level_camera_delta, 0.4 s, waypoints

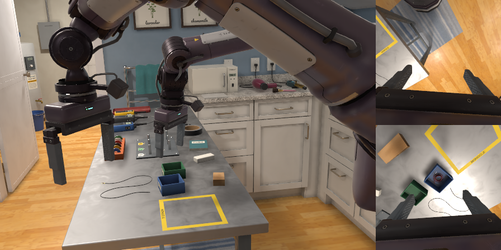R -67 333 979, -10 99 5, -49 0 -87, 102. L -195 230 595, 0 100 0, -50 0 -87, 110. Camera 472, -1 26 96, 100 4 0

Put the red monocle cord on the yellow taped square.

R498575502500500500436 L500500500
